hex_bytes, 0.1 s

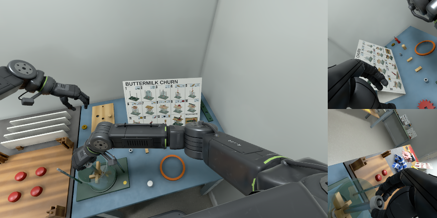R -290 598 202, -16 97 17, -87 -6 -50, 19, tips 12 24 104, 20 55 105, 6 56 105, -8 36 47, -18 35 43. L -333 478 385, 5 100 -3, -95 3 -32, 31, tips 12 -17 105, 20 -61 105, 6 -61 105, -8 -34 55, -18 -33 50. Base. Camera 811, 0 79 62, 100 0 0

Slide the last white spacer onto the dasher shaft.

800800800800800800F398008008008008008008008008008008008008008008008008008008008008009D6800800800800800800800800800800800800800800800800800800
